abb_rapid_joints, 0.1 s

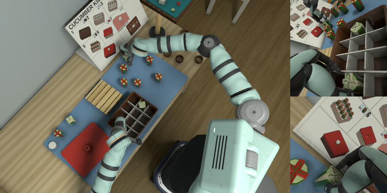R joints 98 53 -94 69 -124 55 -137, 715 -235 67, 0 0 -100, 99 -11 0, 19, tips 13 17 104, 13 61 105, 5 37 61. L joints 63 47 -42 120 85 -96 56, 488 72 94, 0 6 -100, -70 71 4, 26, tips 12 -13 105, 12 -66 105, 5 -37 55. Torso joints 168. Base. Camera 300 165 1105, 18 -26 -95, -80 -60 1
T_ROB_R: MoveAbsJ [97.6,52.7,-94.0,68.8,-124.0,55.0,-137.3], vmax, fine, tool0;
T_ROB_R: g_MoveTo 19.3;
T_ROB_R: Set_thumb [12.8,16.7,104.3];
T_ROB_R: Set_index [12.9,60.7,105.1];
T_ROB_R: Set_middle [5.3,36.5,61.3];
T_ROB_L: MoveAbsJ [63.2,47.0,-42.1,120.1,84.8,-96.3,56.2], vmax, fine, tool0;
T_ROB_L: g_MoveTo 26.3;
T_ROB_L: Set_thumb [12.4,-12.5,104.5];
T_ROB_L: Set_index [12.4,-66.0,105.2];
T_ROB_L: Set_middle [5.2,-36.9,55.3];
Set_torso [168.1];
Set_base [0.0,0.0,0.0];

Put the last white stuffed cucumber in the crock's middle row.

T_ROB_R: MoveAbsJ [100.0,54.3,-93.5,70.0,-121.6,56.7,-141.2], vmax, fine, tool0;
T_ROB_R: g_MoveTo 3.5;
T_ROB_R: Set_thumb [13.8,26.7,102.3];
T_ROB_R: Set_index [13.9,51.7,103.1];
T_ROB_R: Set_middle [5.3,36.5,58.3];
T_ROB_L: MoveAbsJ [65.1,48.3,-40.0,113.9,86.5,-95.3,54.7], vmax, fine, tool0;
T_ROB_L: g_MoveTo 29.1;
T_ROB_L: Set_thumb [12.4,-11.5,104.5];
T_ROB_L: Set_index [12.5,-66.9,105.2];
T_ROB_L: Set_middle [5.2,-36.9,60.3];
Set_base [0.0,0.2,0.0];
